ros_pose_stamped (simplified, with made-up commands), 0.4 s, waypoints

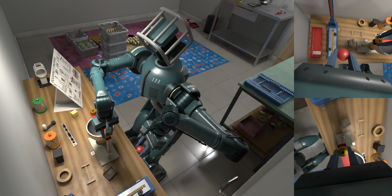R 442 129 1033, 0 0 -100, 100 -2 0, 28. L 375 322 1106, 48 -10 -87, -19 -98 1, 32. Base. Camera 630 653 1790, -45 -58 -68, -83 55 8
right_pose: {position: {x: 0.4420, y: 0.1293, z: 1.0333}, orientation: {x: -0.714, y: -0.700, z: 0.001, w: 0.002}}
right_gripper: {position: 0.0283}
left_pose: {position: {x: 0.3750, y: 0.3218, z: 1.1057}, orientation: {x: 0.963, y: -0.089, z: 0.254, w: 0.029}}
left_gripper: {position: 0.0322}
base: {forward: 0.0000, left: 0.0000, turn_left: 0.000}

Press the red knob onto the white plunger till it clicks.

right_pose: {position: {x: 0.4420, y: 0.1293, z: 1.0332}, orientation: {x: -0.951, y: -0.308, z: 0.005, w: 0.001}}
right_gripper: {position: 0.0007}
left_pose: {position: {x: 0.3751, y: 0.3219, z: 1.1057}, orientation: {x: 0.963, y: -0.089, z: 0.254, w: 0.029}}
left_gripper: {position: 0.0000}
